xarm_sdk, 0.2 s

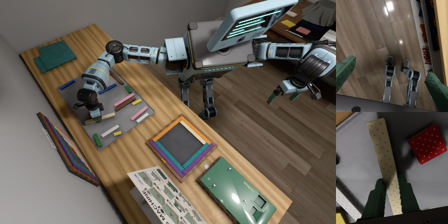R 262 -730 39, 1 0 -100, -98 -19 -1, 21. L 478 182 295, 0 0 -100, 0 -100 0, 110. Base. Camera 853 -454 948, -52 12 -85, 19 98 3
right.set_servo_cartesian([261.9, -730.1, 39.0, -179.5, 0.1, -79.3])
right.set_gripper_position(160)
left.set_servo_cartesian([478.4, 182.3, 295.0, -180.0, 0.0, 0.0])
left.set_gripper_position(850)
base.move(0.0, 0.0, 0.0)

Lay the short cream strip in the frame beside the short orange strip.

right.set_servo_cartesian([272.7, -704.0, 56.8, -179.4, 0.1, -77.9])
right.set_gripper_position(99)
left.set_servo_cartesian([478.4, 182.4, 295.0, -180.0, 0.0, 0.0])
